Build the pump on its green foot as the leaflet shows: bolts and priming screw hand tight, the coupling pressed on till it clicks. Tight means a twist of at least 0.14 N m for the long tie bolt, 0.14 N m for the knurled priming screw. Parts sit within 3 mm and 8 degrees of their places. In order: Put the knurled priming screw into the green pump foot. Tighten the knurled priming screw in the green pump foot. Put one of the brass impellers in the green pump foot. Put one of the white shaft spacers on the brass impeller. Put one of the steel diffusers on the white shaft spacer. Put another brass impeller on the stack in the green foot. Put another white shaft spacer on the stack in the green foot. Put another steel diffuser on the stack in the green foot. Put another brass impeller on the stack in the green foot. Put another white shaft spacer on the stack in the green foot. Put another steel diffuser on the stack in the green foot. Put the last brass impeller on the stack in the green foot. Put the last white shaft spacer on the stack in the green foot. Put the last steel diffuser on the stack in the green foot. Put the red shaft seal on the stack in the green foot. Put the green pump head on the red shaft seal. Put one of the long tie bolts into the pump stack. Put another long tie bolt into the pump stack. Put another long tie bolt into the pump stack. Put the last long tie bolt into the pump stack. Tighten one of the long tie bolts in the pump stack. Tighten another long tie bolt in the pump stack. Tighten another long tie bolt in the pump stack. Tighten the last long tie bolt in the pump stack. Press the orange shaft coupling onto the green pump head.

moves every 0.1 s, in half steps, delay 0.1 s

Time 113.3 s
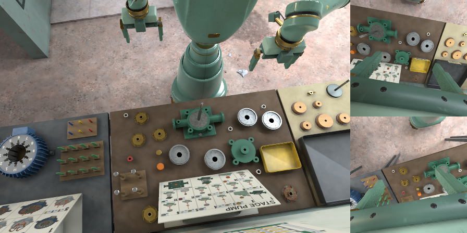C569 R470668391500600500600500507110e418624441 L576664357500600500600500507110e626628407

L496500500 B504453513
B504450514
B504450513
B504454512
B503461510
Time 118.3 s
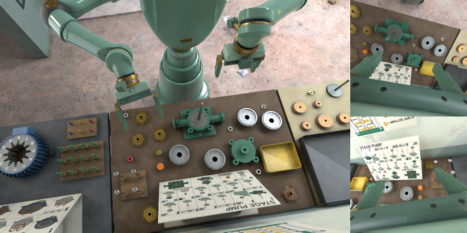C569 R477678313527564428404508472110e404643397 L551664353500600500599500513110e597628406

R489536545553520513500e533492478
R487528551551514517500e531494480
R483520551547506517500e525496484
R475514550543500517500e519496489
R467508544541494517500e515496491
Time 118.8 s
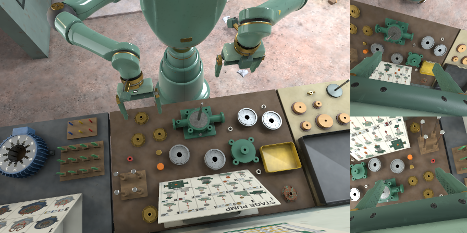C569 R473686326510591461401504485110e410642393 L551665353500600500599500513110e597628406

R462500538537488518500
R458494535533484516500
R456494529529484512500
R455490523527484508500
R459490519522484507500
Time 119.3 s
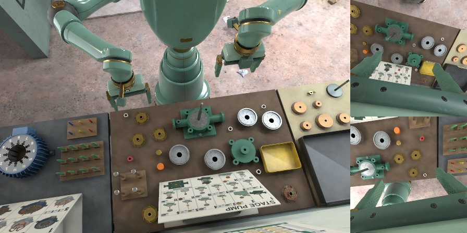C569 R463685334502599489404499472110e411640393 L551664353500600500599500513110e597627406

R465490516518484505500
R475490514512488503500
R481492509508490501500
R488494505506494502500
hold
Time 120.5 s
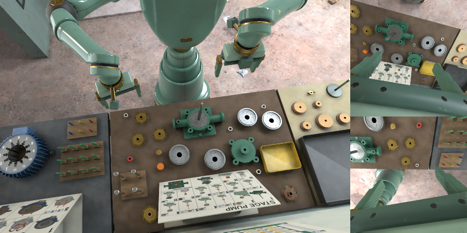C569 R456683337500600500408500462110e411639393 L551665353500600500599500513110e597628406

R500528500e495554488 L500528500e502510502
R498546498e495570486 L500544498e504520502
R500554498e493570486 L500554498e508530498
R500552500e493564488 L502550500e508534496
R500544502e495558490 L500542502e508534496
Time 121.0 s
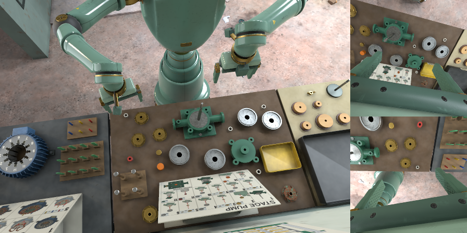C569 R456695336500600500408500461110e409655390 L551676353500600500599500513110e599634406

R500538502e495552490 L500540502e506532496
R500540502e495550490 L500540502e506530496
R500538502e493550490 L500538504e506530498
R500526502e495544490 L500526504e504524500
R500510504e498524494 L498510504
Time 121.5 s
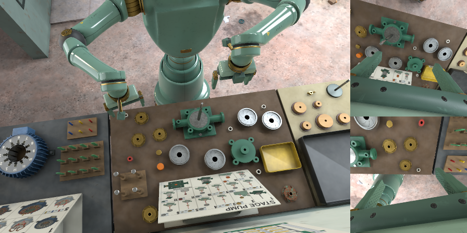C569 R456704336500600500408500461110e407668388 L551686353500600500599500513110e601641405

L498498504
R500496504
hold
hold
R507516492500500500460 L500502500500546500500
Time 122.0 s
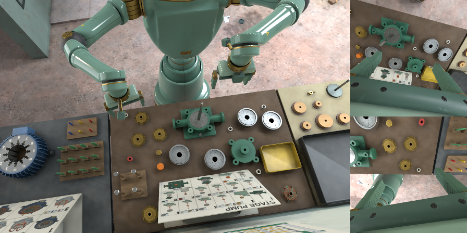C569 R456704337500600500408500461110e407669388 L551686353500600500599500513110e600641406

R515534483500500500460 L500500502500592500500
R524560468500500500460 L502500502500614500500
R533578456500500500462 L502502500500614500500
R537590452 L500502500500616500500
R539592449 L500500500500616500500
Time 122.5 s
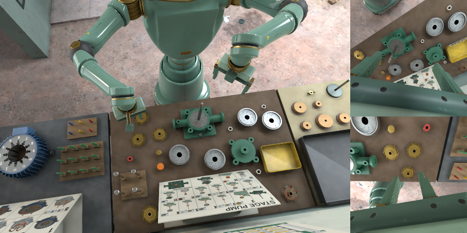C569 R463720328500600501408500461039e415679382 L551686353500600500568500427110e602651401

R539594449 L500500502500614500500
R541594449 L500502502500606498500
R541594449 L504516502502572494500e500514494
R539592449 L510536499501534490500e504504498
R537588452496498500500 L520564499501518482500
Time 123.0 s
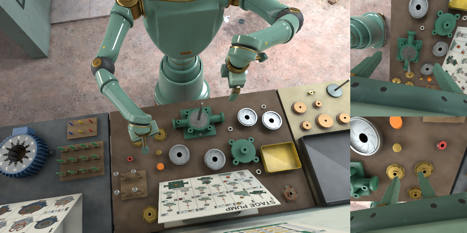C569 R474745315500600502408501462039e434692375 L552690353503600500500500400110e602657399

R535580456 L530590498499520476500
R526558466 L534602498498524472500
R515536479 L536604498496524472500
R505514490 L532602498494524472500e507572492
L532602498494524470500e508578496
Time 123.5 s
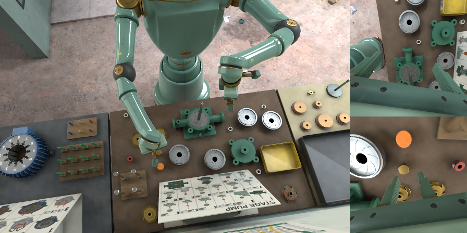C569 R479759308500600501408501461039e450697374 L560715352526596494479500402110e605672397

L538600498492524470500e512580501
R500500500 L544596497492526472500e516570507
L552590497490526473500e523562515
L560586498488526473500
L568580500486524475500
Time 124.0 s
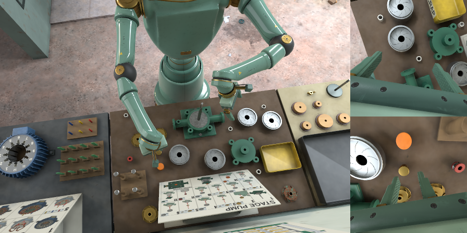C569 R479759307500600500408500461039e450697374 L571738351545587481460500408110e608687398

L572576500486524475500
L572568500487524477500
L568560500487522479500
L552544499489516485500
L532528500493510490500
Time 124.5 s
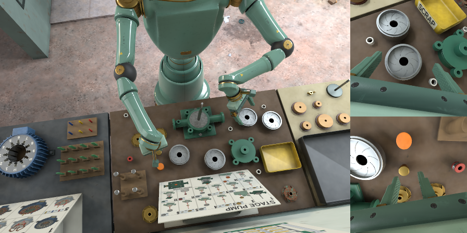C569 R479759307500600500408500461039e450697374 L590757350556573460441500419110e620706410

L514512499496504494500
L504502500498502498500
hold
hold
hold
hold
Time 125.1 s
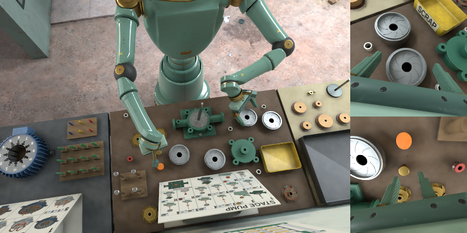C569 R479759307500600500408500461039e450697374 L591759350556571457439500421110e621707412

hold
L500498502
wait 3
R510508499
R518518499
R516526499
R508530500
R502528500
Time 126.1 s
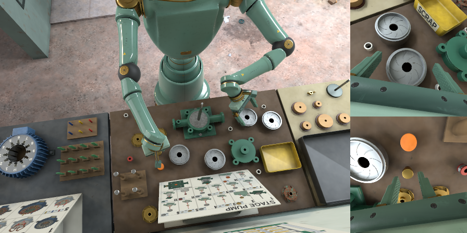C569 R482763307500600500408500461039e456699374 L592759350556571457439500421110e621707412

R502522500
R502514500
R500508500
hold
hold
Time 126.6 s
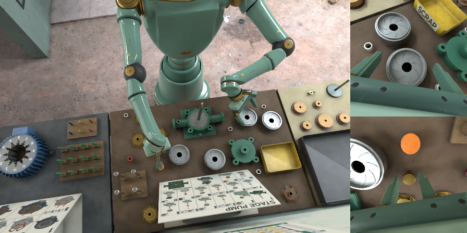C569 R482768307500600500408500461039e460700375 L591759350556571457439500421110e621707412

hold
R500498502500500500461
hold
hold
hold
R500490500
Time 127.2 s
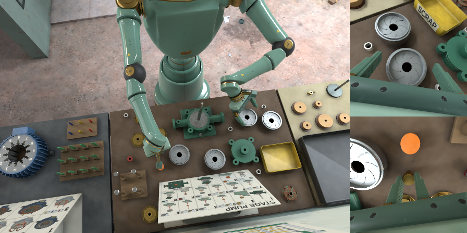C569 R482768307500600500408500461024e460700375 L591759350556571457439500421110e621707412

R500476500
R502450504500502500500
R507424512500506500500
R516416529500514500500e437472494
R527430552500524500500
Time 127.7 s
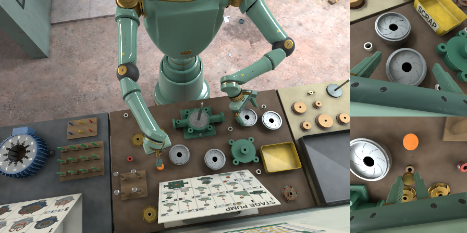C569 R484754309500600499406500465024e449696374 L591759350556571457439500421110e621707412

R539456574502530500500
R548476587502532498500
R552492595502534498500
R552502597502534500500
R552504593502532500500
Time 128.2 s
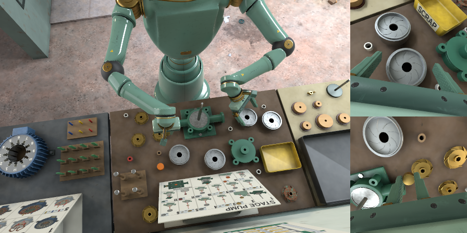C569 R496748331500600499400500493024e437694375 L591759350556571457439500421110e621707412

R547504585502530498500
R538504570502524498500
R527502548502516500500
R516500529502510500500
hold
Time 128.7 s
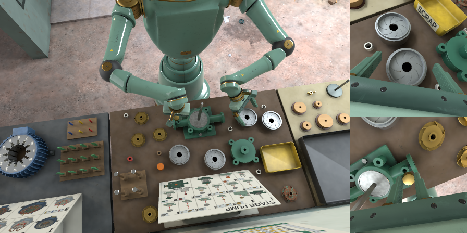C569 R504749346500600500401500512024e437693375 L591759350556571457439500421110e621707412

hold
R500500500
hold
R504504498
R505514492
R507520488
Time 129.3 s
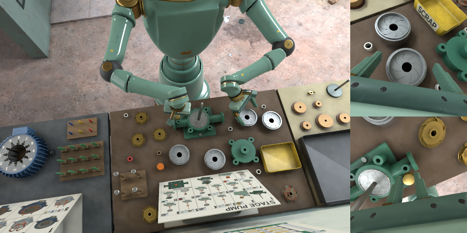C569 R505750346500600500401500513024e438694375 L591759350556571457439500421110e621707412

R505518490
R504512494
R502508498
R500510500
R500516502
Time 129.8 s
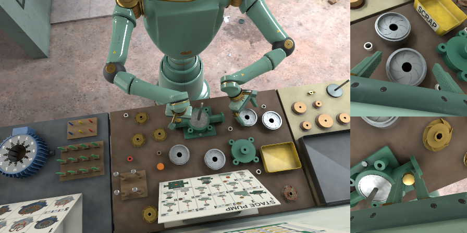C569 R506754344500600500401500513024e440697375 L591759350556571457439500421110e621707412

R500514502
R500508502
hold
hold
R502506502500544498500
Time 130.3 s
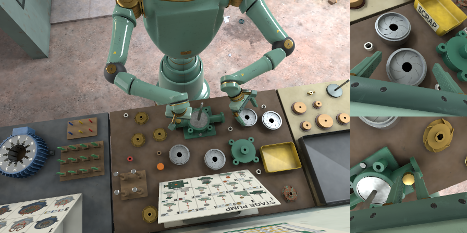C569 R506755343500600500401500513024e440698375 L591759350556571457439500421110e621707412

R502504502500590498500
R502504502500612498500e500476496
R502504502500614498500
R502504502500616498500
R502502502500616496500
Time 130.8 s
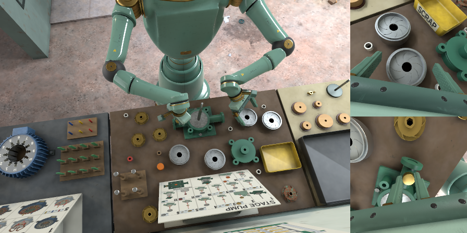C569 R506755343499600500450500587024e440692374 L591759350556571457439500421110e621707412

R502502502498616496500
R502502502498614498500
R502502502500614498500
R502502502500616498500
R502502502498616498500e508472496
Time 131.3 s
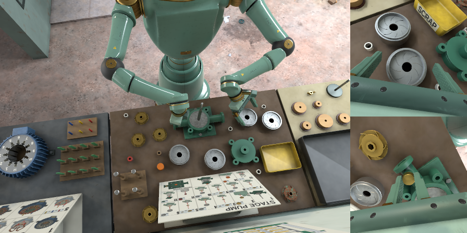C569 R506756343500600500548500587024e440687373 L591759350556571457439500421110e621707412

R502500502500616498500
R502498502500614498500
R502498502500614500500
R502496502500614498500
R502494502498614498500
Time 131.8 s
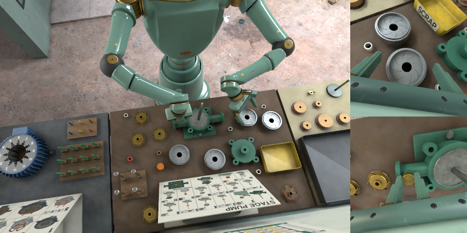C569 R506756343500600500600500503024e442680373 L591759350556571457439500421110e621707412

R502494502498614498500
R502494502500606498500
R502494502500568498500
hold
hold
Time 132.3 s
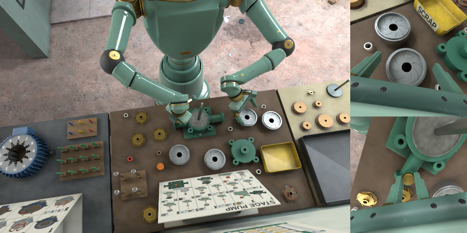C569 R506756343500600500577500437024e444675373 L591759350556571457439500421110e621707412

hold
R502496502500454500510e498502500
R502496502500408500500
R500498500500386500500
R498502500500384500500
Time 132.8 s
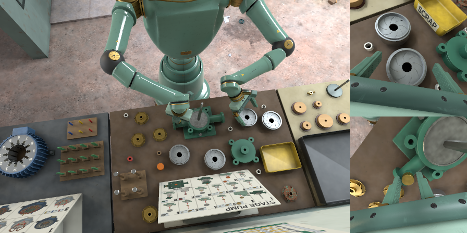C569 R506755343500600500599500484034e443678373 L592759350556571457439500421110e621707412

R498502500500384500500
R498500500500386502500
R500500500500386502500
R500500500500386502500
R500500502500386502500
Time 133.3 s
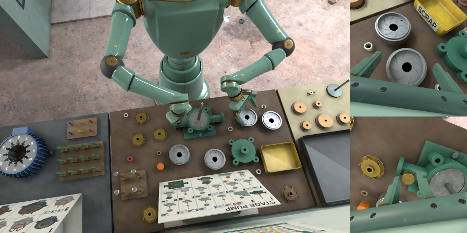C569 R506756343500600500564500577034e441685373 L592759350556571457439500421110e621707412

R500500502500386502500
R500498500500384500500
R498500500502384500500
R498500500500386502500
R500500500500386502500
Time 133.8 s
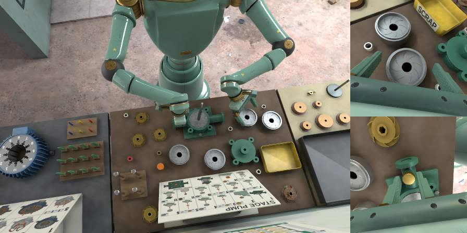C569 R506756343500600500466500594034e440692374 L591759350556571457439500421110e621707412

R502498502500384502500
R500498502500386500500
R498500500500386500500
R498500500500386502500
R500498500500384502500
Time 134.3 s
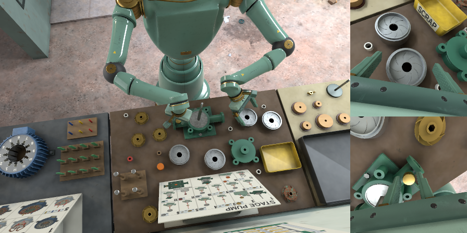C569 R506756343500600500402500518034e440697375 L591759350556571457439500421110e621707412

R500498502500384502500
R500500502500386500500
R500500502502386500500
R500500500500386502500
R500500500500400502466
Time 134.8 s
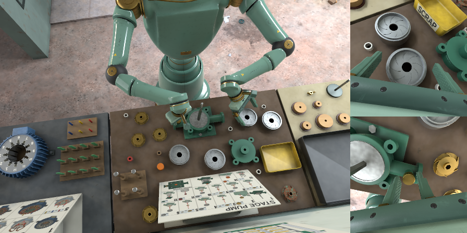C569 R506756343500600500434500425034e440703376 L591759350556571457439500421110e621707412

R500500502500476500500
R500498500500562500500
R500498500500606498500
R500498500498616498500
R500498502498616498500
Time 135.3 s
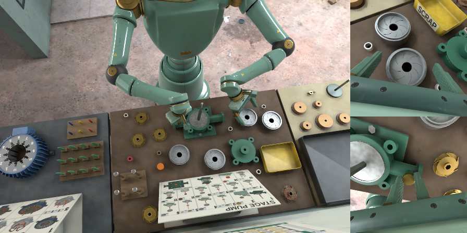C569 R506756343500600500409500458024e440701376 L591759350556571457439500421110e621707412

R500498502500614498500
R500498502500614500500
R500498502500616498500
R502498502500616498500
R502500502500614498500
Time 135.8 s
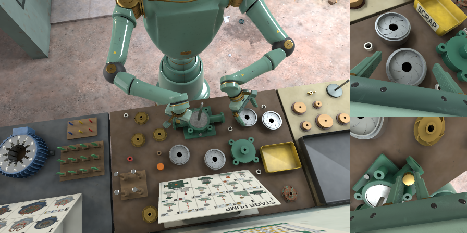C569 R506756343500600500418500557024e440695375 L591759350556571457439500421110e621707412

R502500502498614498500e502472496
R502500502498614498500
R502500502498616498500
R502500502500616498500
R504500500500614498500
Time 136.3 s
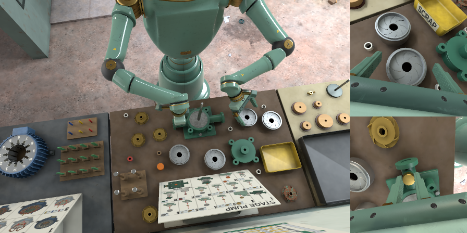C569 R505756343500600500508500600024e440689374 L591759350556571457439500421110e621707412

R504500500498614498500
R504500500498614498500
R504500500498614498500
R502500500498614498500
R502500500498616498500e508470498
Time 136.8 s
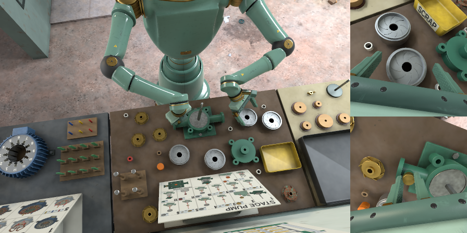C569 R506756343500600500590500544024e441683373 L591759350556571457439500421110e621707412

R502500500498616498500
R502500500498616500500
R502500500500614498500
R502500500500606498500
R502498500500568500500
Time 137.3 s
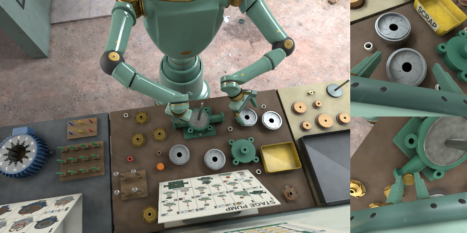C569 R506756343500600500589500454024e443677373 L591759350556571457439500421110e621707412

R502498500498528500500
hold
hold
R500498500500452500510
R500498500500406500500
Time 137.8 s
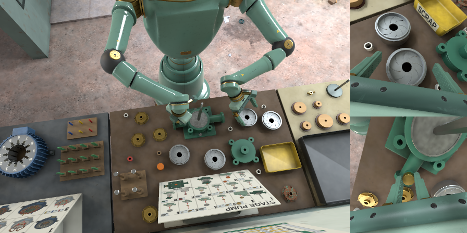C569 R506756343500600500584500445034e444676373 L591759350556571457439500421110e621707412

R500498500500384500500
R500500502500384500500
R500500500500386500500
R500498500500386502500
R500498500500386502500
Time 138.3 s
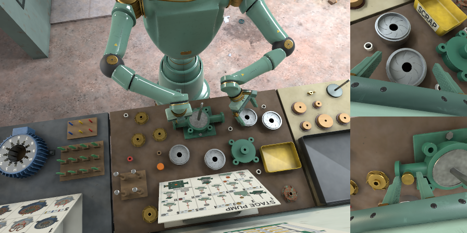C569 R506756343500600500590500544034e441683373 L591759350556571457439500421110e621707412

R500500502502384502500
R498500500502384502500
R498500500500386500500
R500500500500386500500
R500500502500386502500
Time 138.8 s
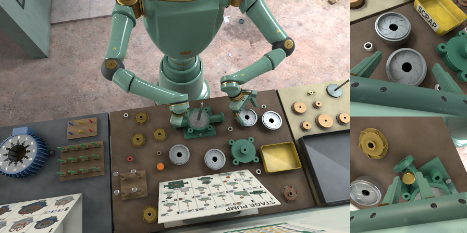C569 R506756343500600500507500600034e440690374 L591759350556571457439500421110e621707412

R500500502500384502500
R500500502500386500500
R500498500500386500500
R498498500500386502500
R500498500500384502500
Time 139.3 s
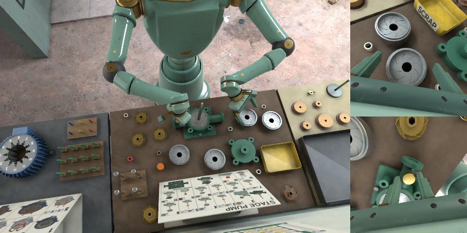C569 R506756343500600500417500557034e440696375 L591759350556571457439500421110e621707412

R500500500500384502500
R500500502500386500500
R500500502500386500500
R500500500500386502500
R500498500500384502500
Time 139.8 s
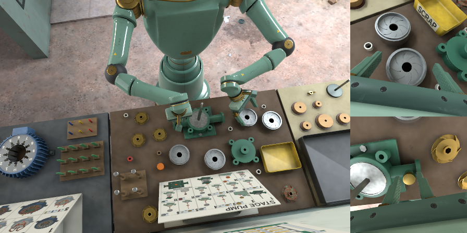C569 R506756343500600500410500457034e440701376 L591759350556571457439500421110e621707412

R500498502502386502500
R500498502502400500466
R500500502500478500500
R500500500498562500500
R500500500498606500500
